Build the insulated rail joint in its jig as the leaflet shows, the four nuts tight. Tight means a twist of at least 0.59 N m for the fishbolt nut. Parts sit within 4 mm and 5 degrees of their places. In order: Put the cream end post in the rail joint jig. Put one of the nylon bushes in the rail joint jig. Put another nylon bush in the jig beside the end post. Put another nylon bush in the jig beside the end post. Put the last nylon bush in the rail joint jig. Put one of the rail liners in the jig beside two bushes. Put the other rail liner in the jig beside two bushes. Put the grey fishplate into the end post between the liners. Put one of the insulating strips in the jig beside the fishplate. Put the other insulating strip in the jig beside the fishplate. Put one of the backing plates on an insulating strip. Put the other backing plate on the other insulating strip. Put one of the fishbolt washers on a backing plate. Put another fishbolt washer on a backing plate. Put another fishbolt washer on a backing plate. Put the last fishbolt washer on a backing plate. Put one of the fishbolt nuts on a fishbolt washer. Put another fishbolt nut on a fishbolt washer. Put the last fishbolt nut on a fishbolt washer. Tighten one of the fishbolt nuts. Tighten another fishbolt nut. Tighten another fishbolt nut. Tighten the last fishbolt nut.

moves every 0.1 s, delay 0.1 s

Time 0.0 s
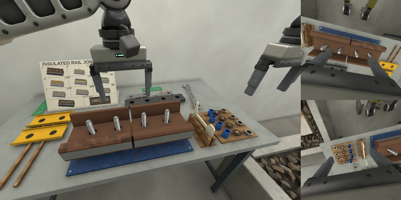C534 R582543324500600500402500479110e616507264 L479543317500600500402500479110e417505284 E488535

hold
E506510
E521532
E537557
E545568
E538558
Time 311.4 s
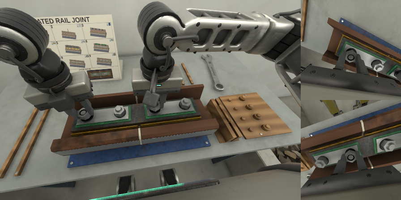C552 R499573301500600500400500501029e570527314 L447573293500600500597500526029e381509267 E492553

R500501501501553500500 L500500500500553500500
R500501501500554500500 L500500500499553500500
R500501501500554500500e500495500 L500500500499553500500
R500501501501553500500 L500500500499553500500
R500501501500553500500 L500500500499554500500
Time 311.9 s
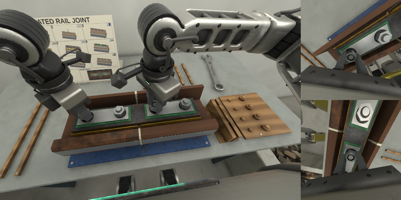C552 R499574301500600500447500585029e570527314 L447574293499600500573500432029e381512268 E492553

R500501501500553500500 L500500500499554500500e500503500
R500501501501553500500 L500500500499553500500
R500501501500554500500e501496500 L501500500499553500500
R500501501500554500500 L501500500499554500500
R500501501500553500500 L501500500499554500500
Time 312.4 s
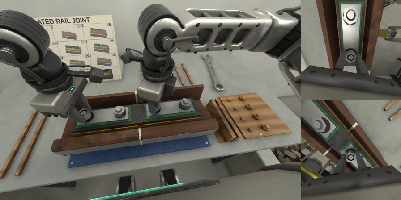C552 R499574301500600500544500590029e570526314 L447574293500600500482500402029e380514268 E492553

R500501501500553500500 L500500500499553500500
R500501500500554500500 L500500499499553500500
R500501500500554500500e499494500 L500501499499553500500e502501500
R500501501500553500500 L500501499499553500500
R500501501500553500500 L500501499499554500500
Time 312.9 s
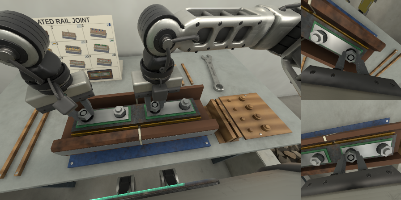C552 R499573301500600500599500511029e570523314 L447573293500600500407500463029e380515268 E492553

R500501501500553500500 L500501499499554500500
R500501501500554500500 L500501499499553501500
R500501501500552500500 L500501499499552501500e501500502
R500501501500535500500 L500501499499536501500
R500501500500514500500
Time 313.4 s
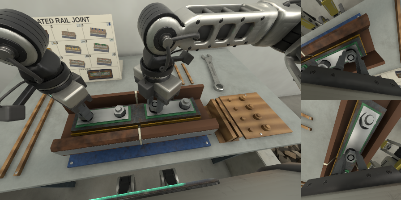C552 R499573301500600500566500425029e570521314 L447573293500600500417500555029e380517268 E492553

hold
L500500499499500501500
hold
R500501501500500500511 L500500499499500501511
hold
R500500500500498500500 L500500500500498500500
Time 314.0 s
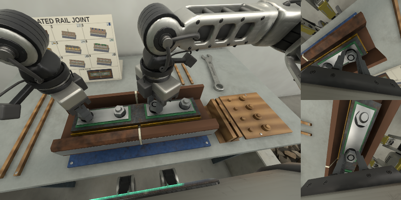C552 R499573301500600500561500421040e570521314 L447573293500600500420500560040e380517268 E492553

R500500499500481500500 L500500501500482500500
R500500499500460500500 L500500501500461500500
R500500500500450500500 L500500500500449501500
R500500500500447500500 L500500500500447501500e500495500
R500500500500447500500 L500500500500447500500
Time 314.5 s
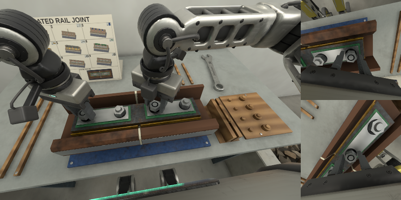C552 R499573301500600500591500459040e570522314 L447573293500600500401500515040e380517268 E492553

R500500500500447500500 L500500500500447500500
R500500500500446500500 L500500500500446500500e500496499
R500500500500446500500 L500500500500446500500
R500500500500447500500 L500500500501447500500
R500500500500447500500e500500500 L500500500500447501500
